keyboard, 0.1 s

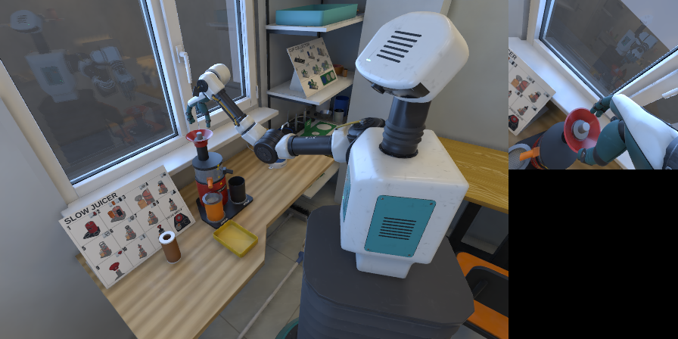R -246 444 994, -3 100 2, -87 -4 50, 69, tips 15 5 124, 23 89 126, 7 89 125, -10 41 66, -21 39 59. Base. Camera 884, -3 57 82, 100 5 0

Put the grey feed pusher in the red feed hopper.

> d12 r1 s17 i1 j2
